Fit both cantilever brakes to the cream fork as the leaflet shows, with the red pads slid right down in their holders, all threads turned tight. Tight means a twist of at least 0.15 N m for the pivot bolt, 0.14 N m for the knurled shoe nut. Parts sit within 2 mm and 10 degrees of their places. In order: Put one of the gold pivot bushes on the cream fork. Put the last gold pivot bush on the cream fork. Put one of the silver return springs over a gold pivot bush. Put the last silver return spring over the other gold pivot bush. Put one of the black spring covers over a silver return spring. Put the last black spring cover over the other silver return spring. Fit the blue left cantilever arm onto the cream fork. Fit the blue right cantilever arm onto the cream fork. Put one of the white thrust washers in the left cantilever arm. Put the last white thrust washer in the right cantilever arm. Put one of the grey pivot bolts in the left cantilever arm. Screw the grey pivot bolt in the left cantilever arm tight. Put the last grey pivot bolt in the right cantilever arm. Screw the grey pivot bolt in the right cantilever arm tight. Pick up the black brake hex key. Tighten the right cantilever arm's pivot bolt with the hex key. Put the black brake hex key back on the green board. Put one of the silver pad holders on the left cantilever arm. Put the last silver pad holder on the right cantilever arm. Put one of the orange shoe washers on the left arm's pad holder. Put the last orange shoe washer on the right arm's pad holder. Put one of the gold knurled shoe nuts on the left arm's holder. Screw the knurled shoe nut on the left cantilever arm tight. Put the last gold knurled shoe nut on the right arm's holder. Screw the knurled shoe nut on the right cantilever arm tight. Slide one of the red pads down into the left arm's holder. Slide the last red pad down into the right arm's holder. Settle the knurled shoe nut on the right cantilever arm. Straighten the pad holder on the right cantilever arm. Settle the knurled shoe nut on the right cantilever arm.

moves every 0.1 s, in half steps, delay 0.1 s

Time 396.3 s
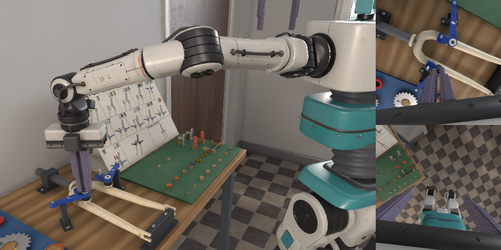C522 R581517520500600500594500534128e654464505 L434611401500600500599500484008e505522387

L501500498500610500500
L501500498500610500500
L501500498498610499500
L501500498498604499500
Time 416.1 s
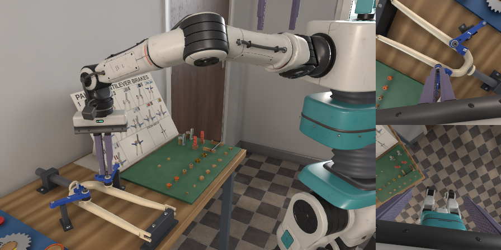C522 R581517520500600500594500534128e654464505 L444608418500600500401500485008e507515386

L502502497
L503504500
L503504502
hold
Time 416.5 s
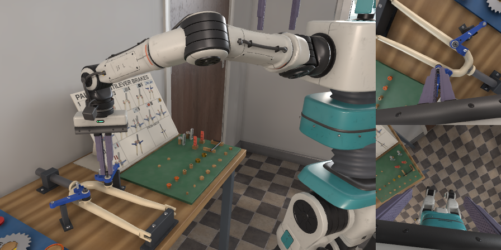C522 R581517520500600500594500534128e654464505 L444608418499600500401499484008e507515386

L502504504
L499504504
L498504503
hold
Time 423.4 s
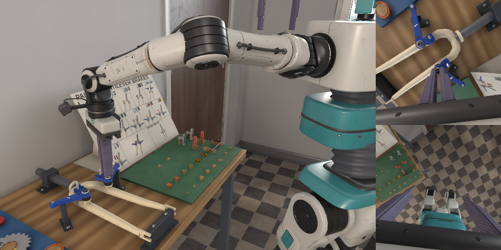C522 R581517520500600500594500534128e654464505 L444610419500600500451500587008e507517385

L501504498500612500500
L500504500500614500500
L500504500500614500500
L500504500498614499500
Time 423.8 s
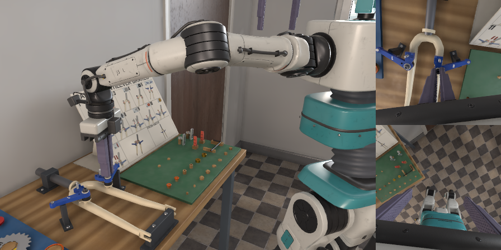C522 R581517520500600500594500534128e654464505 L444610419500600500534500594008e508519384

L500504500498614499500
L500504500500614500500
L500504500500614500500
L500504500500614500500e504510495
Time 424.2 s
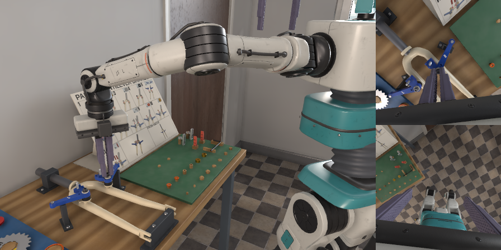C522 R581517520500600500594500534128e654464505 L444610418500600500597500525008e507520384

L500504500500614500500
L502504501500614500500
L502504501500614500500
L502504501500614500500
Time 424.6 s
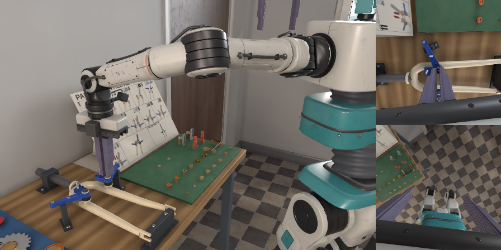C522 R581517520500600500594500534128e654464505 L444610418500600500588500452008e508521384

L503504500500614500500
L503504500498614499500
L503504500498614499500e502510497
L503504500500606497500
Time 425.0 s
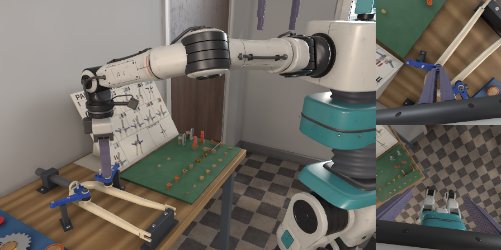C522 R581517520500600500594500534128e654464505 L444610419499600500520500402008e508522384

L503504500500566497500
hold
L503502500500504500500
hold
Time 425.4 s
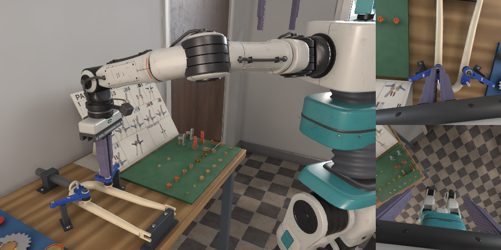C522 R581517520500600500594500534128e654465505 L444610419500600500470500405008e508523383

hold
L500500500500500500500
hold
hold
hold
L500500500500500500510
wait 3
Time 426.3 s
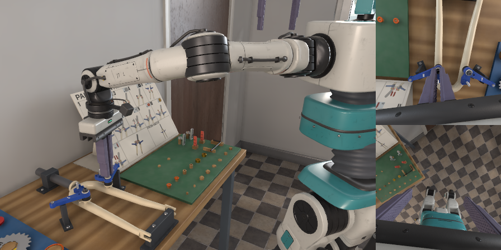C522 R581517520500600500594500534128e654465505 L444610419499600500470500405015e508523383

L500500500500496500500
L500500500501462498500
L503502500501420498500
L501502498500400500500
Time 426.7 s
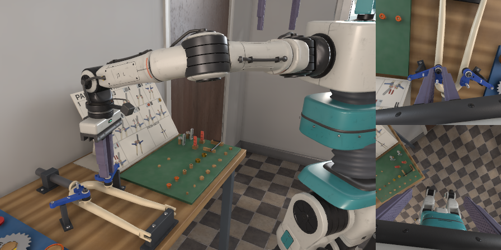C522 R581517520500600500594500534128e654465505 L444610419500600500482500402018e508523383

L500500500500394500500
L500500500500392500500
L500500500500392500500
L500500500500392500500e500500500
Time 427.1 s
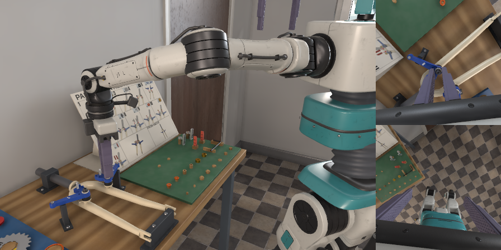C522 R581517520500600500594500534128e654465505 L444610418500600500566500425018e508521384

L500500500500392500500
L500500500500394500500
L500500500500394500500
L500500500500392500500
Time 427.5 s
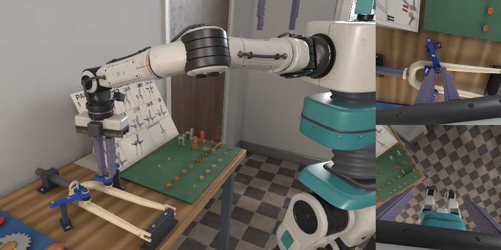C522 R581517520500600500594500534128e654465505 L444610418500600500599500487018e508521384

L500500500501392498500
L500500500501394498500
L500500500500394500500e500498500
L500500500500392500500
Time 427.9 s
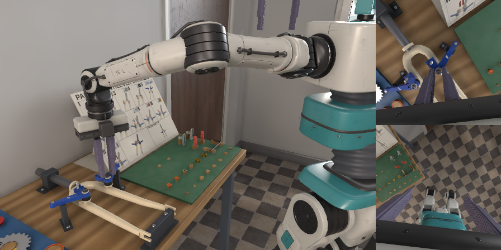C522 R581517520500600500594500534128e654465505 L444610418500600500577500564018e507519385

L500500500500392500500
L500500500500392500500
L500500500500392500500
L500498500500394500500
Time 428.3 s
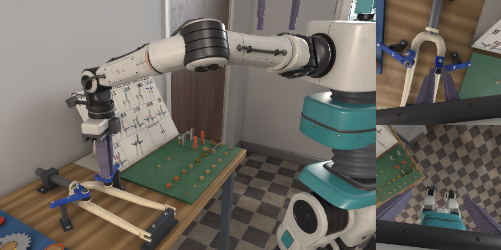C522 R581517520500600500594500534128e654464505 L444610418500600500505500600018e507518385

L500498500500394500500e500500500
L500500500500392500500
L500500500500392500500
L500500500500392500500
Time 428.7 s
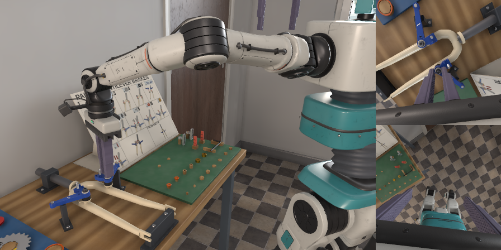C522 R581517520500600500594500534128e654464505 L444610418500600500430500572018e507517386

L500500500502392501500
L500500500502394501500
L500500500500394500500
L500500500500392500500
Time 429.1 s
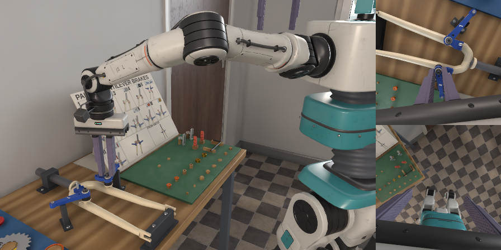C522 R581517520500600500594500534128e654464505 L444610418500600500401500488018e507514387

L499500502500396500500
L500498500500430500500
L500500500500472500500
hold
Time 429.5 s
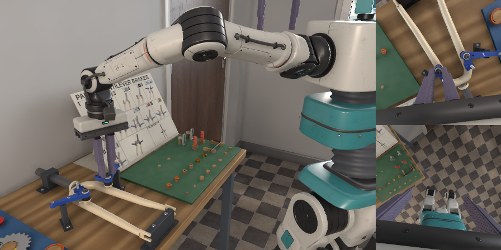C522 R581517520500600500594500534128e654464505 L444610418500600500427500432018e506513388

hold
L500500500500502500482
hold
hold
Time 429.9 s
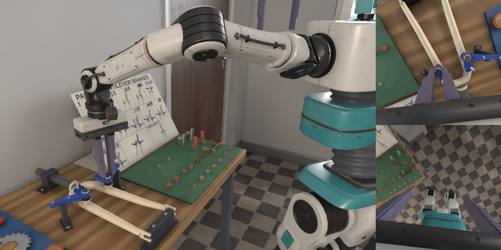C522 R581517520500600500594500534128e654464505 L444610418500600500427500432018e506513388

hold
L500500500500502500500
L500500500500536500500
L500500500500580500500e503512492
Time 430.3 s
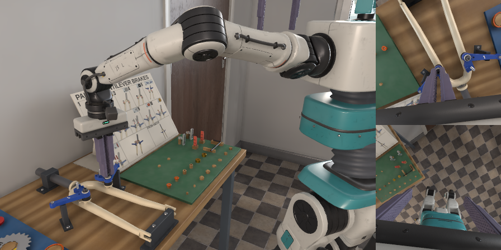C522 R581517520500600500594500534128e654464505 L444610419500600500424500435009e506513388

L500500500500602500500
L500500500500606500500
L500500500500608500500
L500500500500608500500
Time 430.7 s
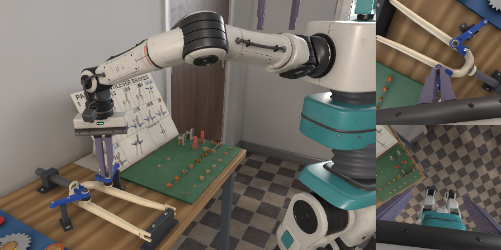C522 R581517520500600500594500534128e654465505 L444610418500600500400500496009e507515387

L500500500500606500500
L501500498500606500500
L501500498500608500500
L503500500500608500500
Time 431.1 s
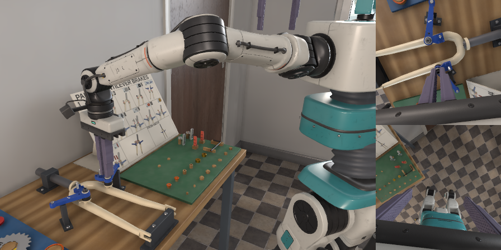C522 R581517520500600500594500534128e654464505 L444610419500600500429500570009e507516386

L503500500500606500500
L501500498500606500500e502512494
L501498498498608499500
L501498498498608499500
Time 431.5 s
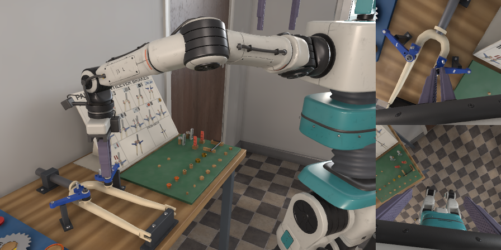C522 R581517520500600500594500534128e654464505 L444610419499600500503500600009e508518385

L501498498500606500500
L501498498500606500500
L501498498500608500500
L501498498500608500500
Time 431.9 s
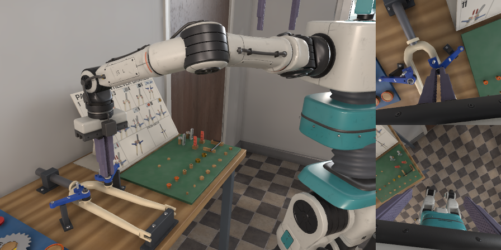C522 R581517520500600500594500534128e654464505 L444610419500600500582500558009e508519384

L501498498498606499500
L501498498497606500500e500514497
L501498498500608500500
L501498498500608500500
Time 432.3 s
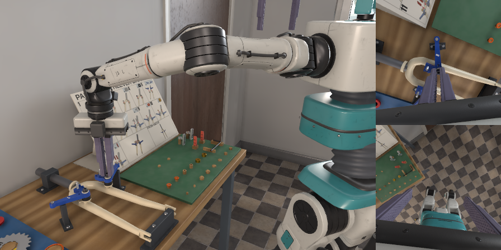C522 R581517520500600500594500534128e654465505 L444610419500600500599500490009e508521384

L501498498500606500500
L501498498500606500500
L501498498500608500500
L501498498500608500500
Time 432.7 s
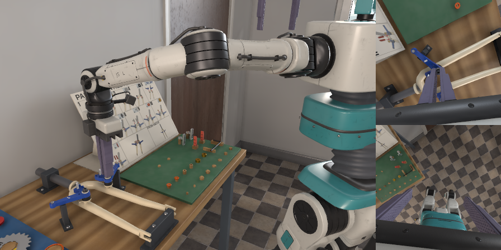C522 R581517520500600500594500534128e654465505 L444610419500600500560500420009e508522384

L501498498500606500500
L501498498500604500500
L501498498500570500500
L500498500500526500500
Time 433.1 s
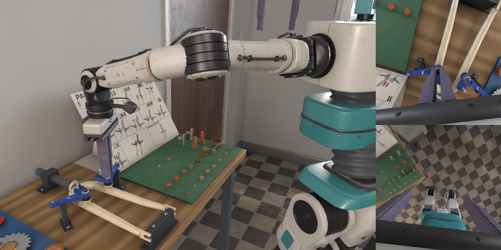C522 R581517520500600500594500534128e654465505 L444610419500600500483500401009e508522384

hold
L500498500500500500500
L501498498500500500510
L501498498500500500509
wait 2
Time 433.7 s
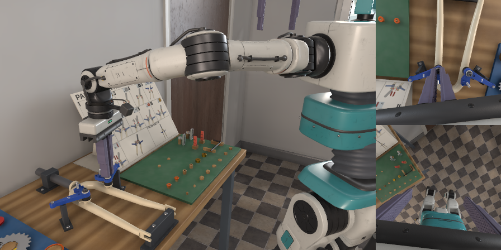C522 R581517520500600500594500534128e654465505 L444610419500600500471500404009e508522383

hold
hold
L499500502500498500500
L499500502500464500500
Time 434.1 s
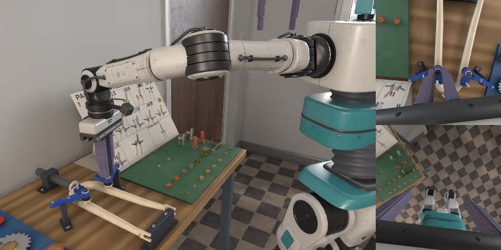C522 R581517520500600500594500534128e654465505 L445610418500600500471500404018e508522383

L499500502500420500500e500504500
L500500500500398500500
L500500500500392500500
L500500500500392500500
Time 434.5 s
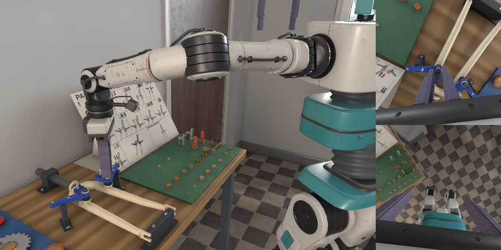C522 R581517520500600500594500534128e654465505 L444610418500600500531500405018e508522384

L500500500500394500500
L500500500500394500500
L500500500500392500500
L500500500500392500500e500498500
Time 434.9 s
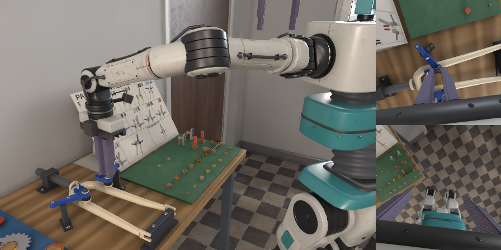C522 R581517520500600500594500534128e654465505 L444610418500600500591500458018e508520384

L500500500500392500500
L500500500500394500500
L502500501500394500500
L502500501500392500500
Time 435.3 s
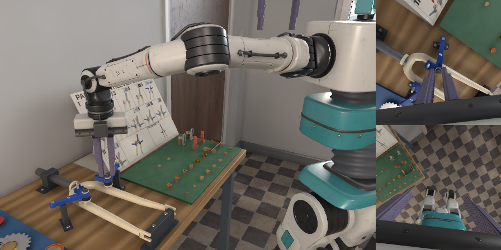C522 R581517520500600500594500534128e654464505 L444610418500600500596500529018e508520384

L500500500500392500500
L500500500500394500500e499500502
L500500500501394498500
L500500500501392498500
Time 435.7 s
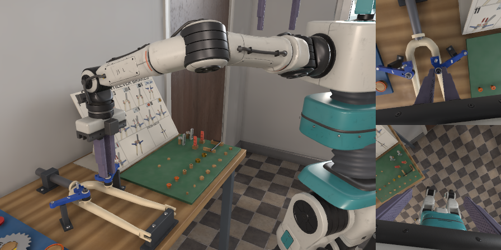C522 R581517520500600500594500534128e654465505 L444610418500600500544500590018e508519385

L500500500500392500500
L500500500500392500500
L500500500500392500500
L500500500500394500500
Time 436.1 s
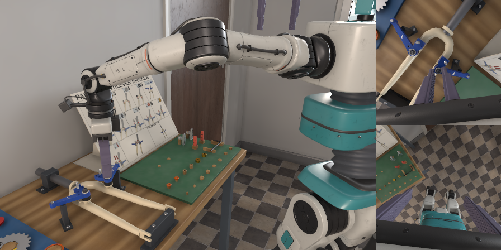C522 R581517520500600500594500534128e654465505 L444610418500600500454500589018e507517386

L500500500500394500500e500498500
L500500500500392500500
L500502500500392500500
L500500500500394500500
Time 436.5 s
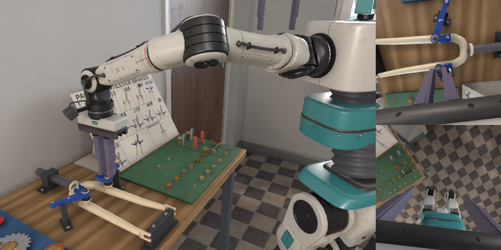C522 R581517520500600500594500534128e654464505 L444610418500600500404500527018e507516386

L500500500500394500500
L498500499500392500500
L500500500500396500500
L500500500500430500500
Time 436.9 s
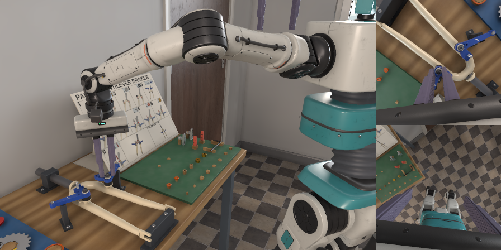C522 R581517520500600500594500534128e654464505 L444610418500600500410500457018e506514387

L500500500500472500500
hold
hold
L500500500500502500482
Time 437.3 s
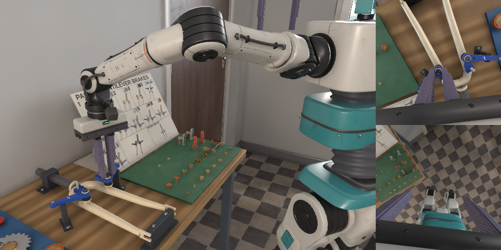C522 R581517520500600500594500534128e654464505 L444610418500600500428500431018e506513388

hold
hold
L500500500
hold
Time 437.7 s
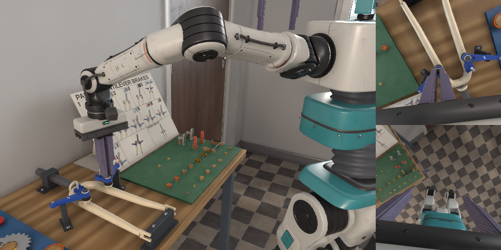C522 R581517520500600500594500534128e654464505 L444610418500600500427500431008e506513388

hold
L500500500500516500500
L500500500500558500500e503512492
L500500500500594500500
L500500500500606500500
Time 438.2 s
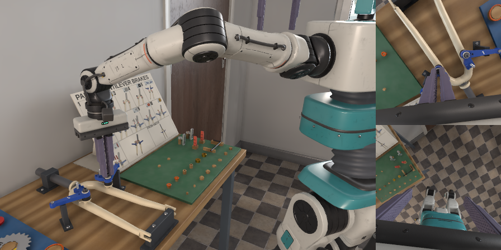C522 R581517520500600500594500534128e654464505 L444610418500600500415500447008e507514387

L500500500500606500500
L500500500500606500500
L500500500500608500500
L502500501500608500500
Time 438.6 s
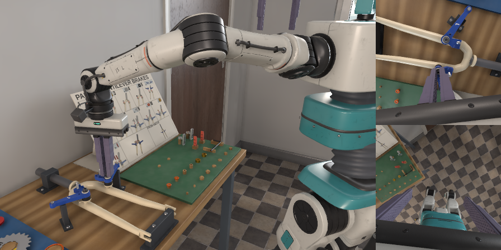C522 R581517520500600500594500534128e654465505 L444610418500600500403500525008e507516386

L502500501500608500500
L503500500500606500500
L503500500500606500500
L503500500501608498500
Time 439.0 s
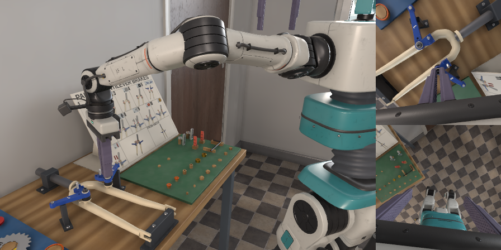C522 R581517520500600500594500534128e654465505 L444610419499600500453500588008e507517386

L503500500500608497500e500514497
L503500500498606499500
L503500500500606500500
L501500498500608500500
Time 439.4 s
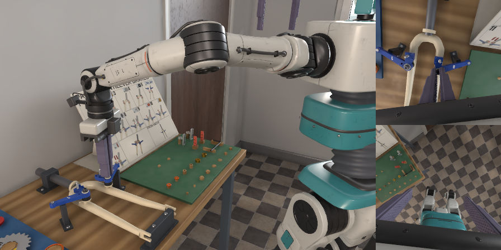C522 R581517520500600500594500534128e654464505 L444610419500600500533500595008e507519385

L501500498498608499500
L501500498498606499500
L501498498500606500500
L501498498500608500500
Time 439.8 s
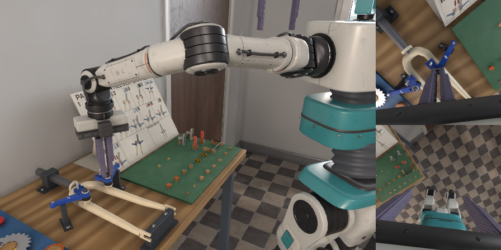C522 R581517520500600500594500534128e654464505 L444610419500600500595500531008e507520385

L501498498500608500500e505510494
L501498498500606500500
L501498498500606500500
L501498498500608500500
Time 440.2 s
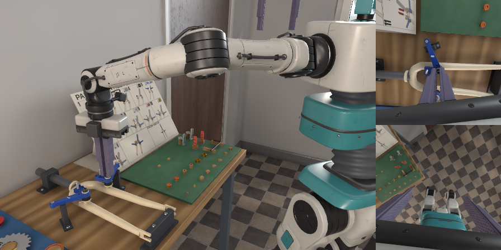C522 R581517520500600500594500534128e654465505 L444610419500600500592500460008e508522384

L501498498500608500500
L501498498500606500500
L501498498500606500500
L500498500500606500500
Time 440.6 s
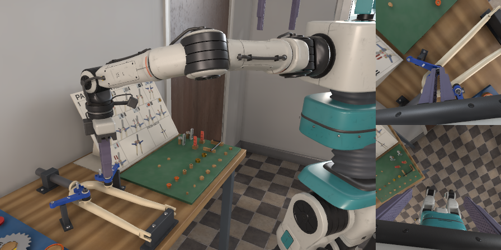C522 R581517520500600500594500534128e654465505 L444610419500600500524500403008e508522384

L500498500500590500500
L500498500500548500500
L500498500500514500500
hold
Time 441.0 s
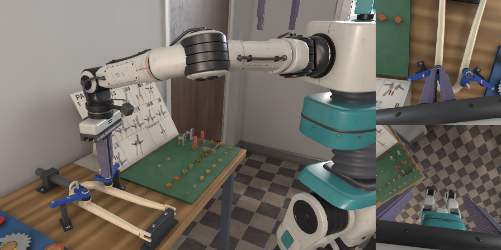C522 R581517520500600500594500534128e654465505 L444610419500600500472500404008e508522384

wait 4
L500496500
hold
hold
L500496500500500500510
hold
hold
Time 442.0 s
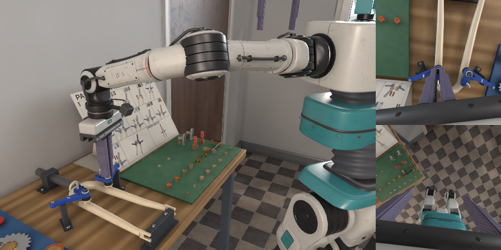C522 R581517520500600500594500534128e654465505 L444610419500600500472500404013e508522384

hold
L501500498500484500500e502504497
L500502500500442500500
L500502500500406500500
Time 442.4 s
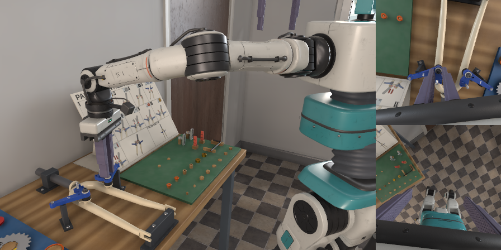C522 R581517520500600500594500534128e654465505 L444609418500600500483500401018e508523383

L500500500500394500500
L500500500500392500500
L500500500500392500500e501502498
L500500500500394500500
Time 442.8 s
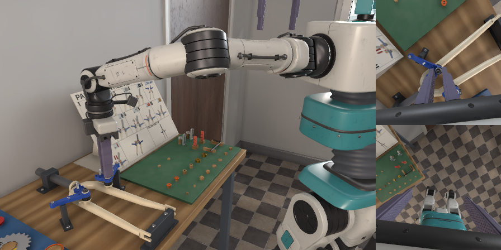C522 R581517520500600500594500534128e654465505 L444610418500600500567500426018e508522384

L500500500500394500500
L500500500500394500500
L500500500500392500500
L500500500500392500500
